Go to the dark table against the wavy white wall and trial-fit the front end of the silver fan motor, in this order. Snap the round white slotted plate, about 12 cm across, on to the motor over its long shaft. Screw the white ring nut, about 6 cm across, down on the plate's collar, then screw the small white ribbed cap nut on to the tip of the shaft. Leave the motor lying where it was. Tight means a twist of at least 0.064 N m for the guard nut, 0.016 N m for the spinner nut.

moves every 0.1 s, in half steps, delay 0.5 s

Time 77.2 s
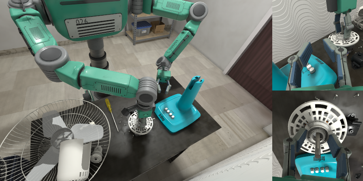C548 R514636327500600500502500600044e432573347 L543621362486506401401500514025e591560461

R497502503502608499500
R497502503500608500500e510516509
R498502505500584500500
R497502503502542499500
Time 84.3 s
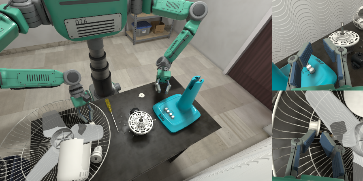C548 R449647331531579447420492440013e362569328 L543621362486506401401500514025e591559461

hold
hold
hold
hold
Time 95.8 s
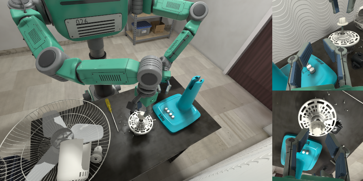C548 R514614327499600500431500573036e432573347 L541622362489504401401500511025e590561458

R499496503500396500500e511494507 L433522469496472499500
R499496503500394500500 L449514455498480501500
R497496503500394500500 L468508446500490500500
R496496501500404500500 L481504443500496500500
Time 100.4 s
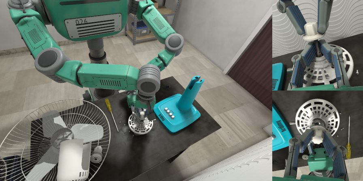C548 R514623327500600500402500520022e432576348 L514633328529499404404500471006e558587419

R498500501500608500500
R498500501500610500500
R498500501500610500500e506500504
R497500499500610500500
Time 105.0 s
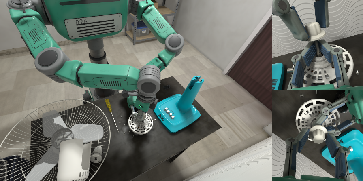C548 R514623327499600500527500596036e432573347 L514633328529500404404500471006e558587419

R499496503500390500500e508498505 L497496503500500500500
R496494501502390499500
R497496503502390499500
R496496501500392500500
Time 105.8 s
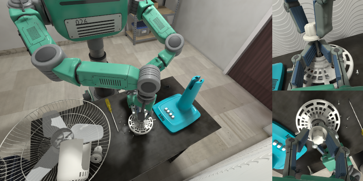C548 R514623327500600500403500524036e431570346 L514633328529500404404500471006e558587419

R496496501500488500500
hold
R497496503500500500464
hold
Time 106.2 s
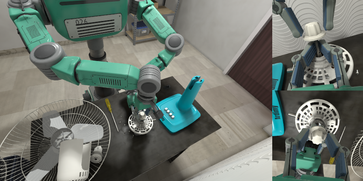C548 R514623327499600500414499449036e431568345 L514633328529500404404500471006e558587419

hold
hold
hold
hold
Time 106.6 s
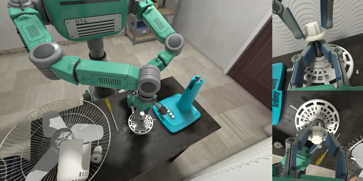C548 R514623327500600500420500440036e431568345 L514633328529500404404500471006e558587419

hold
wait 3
R496496501500524500500
R496496501500568500500e505512507
R496496501500600500500
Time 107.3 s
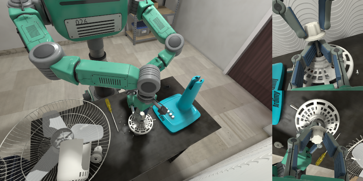C548 R514623327500600500420500440022e431568345 L514633328529500404404500471006e558587419

R496496501500610500500
R496496501500610500500
R498496501500610500500
R498496501500610500500
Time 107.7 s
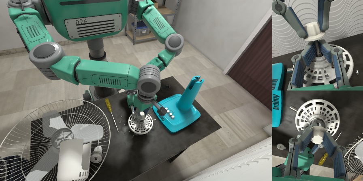C548 R514623327500600500409500459022e431569345 L514633328529500404404500471006e558587419

R498496501498612501500e507508508
R498496501498612501500
R498496501500610500500
R498496501500612500500
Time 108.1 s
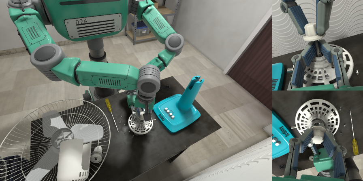C548 R514623327500600500407500536022e431570346 L514633328529500404404500471006e558587419

R498496501498612501500e505510509
R498496501498610501500
R498496501500612500500
R497496499500612500500
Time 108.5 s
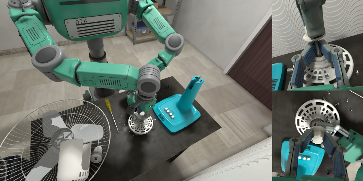C548 R514623327499600500462499592022e431572346 L514633328529500404404500471006e558587419

R497496499498612501500
R497496499498612501500e508512510
R497496499498612501500
R497496499498610501500
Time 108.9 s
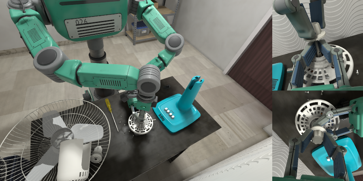C548 R514623327499600501541500591022e432574347 L514633328529500404404500471006e558587419

R497496499498610501500
R497496499498610501500
R497496497500612500500
R495496498500612500500e509516512
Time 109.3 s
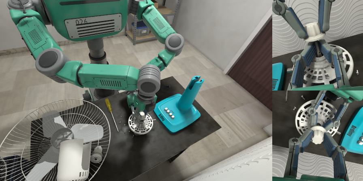C548 R514623327499600500594500534022e432576348 L514633328529500404404500471006e558587419

R496498499498612501500
R496498499498612501500
R496496499500612500500
R497496499500586500500
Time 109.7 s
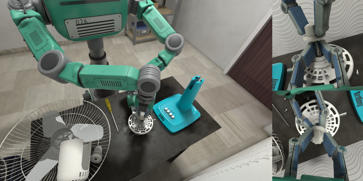C548 R514623327500600501590500455022e432578348 L514633328529500404404500471006e558587419

R496496499500544500500
hold
hold
hold
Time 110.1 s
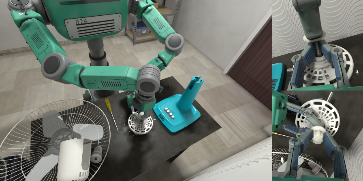C548 R514623327500600500529500404022e433581350 L514633328529500404404500471006e557587419

R496496499500498500514
hold
hold
hold
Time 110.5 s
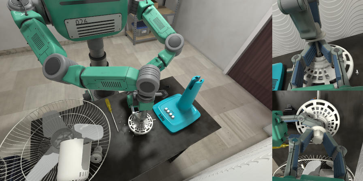C548 R514623327500600500510500401022e433582350 L514633328529500404404500471006e558587419

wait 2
R499496503500476500500
R499496503500434500500
R497496503500402500500
R496498501500392500500
R496496501500392500500
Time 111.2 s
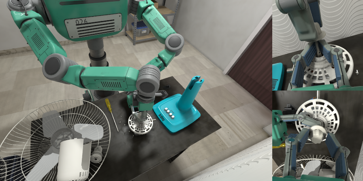C548 R514623327500600500510500401036e433582350 L514633328529500404404500471006e558587419

R496496501500390500500
R496496501499390498500
R496496501501390497500e504494499
R496496501502390499500
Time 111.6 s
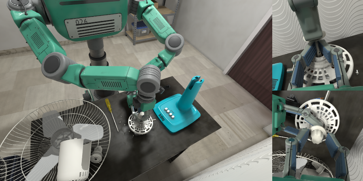C548 R514623327500600500557500418036e433579349 L514633328529500404404500471006e558587419

R497498503500390500500
R499496503499390498500
R498496501499390498500
R496494501500390500500
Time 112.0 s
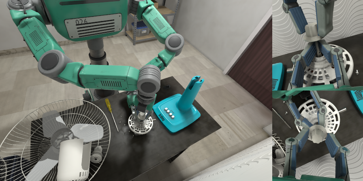C548 R514623327500600500599500483036e432577348 L514633328529500404404500471006e558587419

R497496503500390500500
R496496501500390500500e503496503
R496496501500390500500
R496496501500392500500
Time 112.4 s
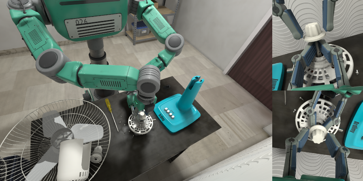C548 R514623327500600500581500559036e432575347 L514633328529500404404500471006e558587419

R498496501500392500500
R497496503502390499500
R497496503502390499500
R496496501499390498500
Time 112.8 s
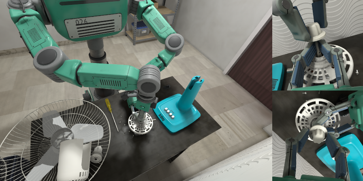C548 R514623327499600500514500599036e432573347 L514633328529500404404500471006e558587419

R498496501499390498500e508500504
R497496503500392500500
R498498505500390500500
R497496503500390500500
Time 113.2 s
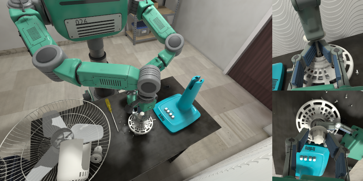C548 R514623327499600500439499579036e431571346 L514633328529500404404500471006e558587419

R496496501500390500500
R498496501500414500500
R498496501500456500500
hold
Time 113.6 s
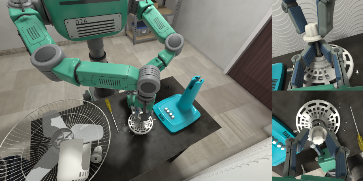C548 R514623327500600500401500512036e431570346 L514633328529500404404500471006e558587419

R497496503
R497496503500502500464
hold
hold
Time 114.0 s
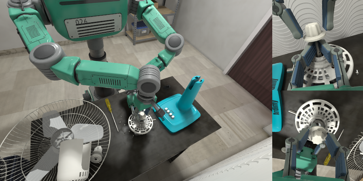C548 R514623327499600500415500447036e431568346 L514633328529500404404500471006e558587419

hold
hold
hold
R496496501499524498500
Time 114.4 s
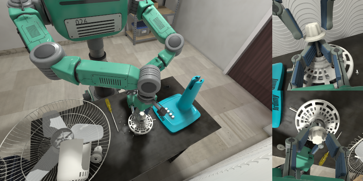C548 R514623327499600500416499446035e431568346 L514633328529500404404500471006e558587419

R496496501500566500500
R496498501500596500500e506510506
R497498503500608500500
R499498503500610500500
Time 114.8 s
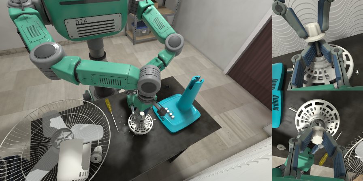C548 R514623327499600500416499446022e432568346 L514633328529500404404500471006e558587419

R499498503500608500500
R499498503500608500500e507514508
R499498503500608500500
R499498503498610501500
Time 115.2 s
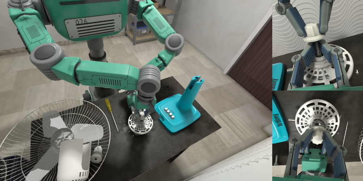C548 R514623327499600500400499503022e431570346 L514633328529500404404500471006e558587419

R500498500498610501500
R500498500500608500500
R500498500499610498500
R498498501497610499500
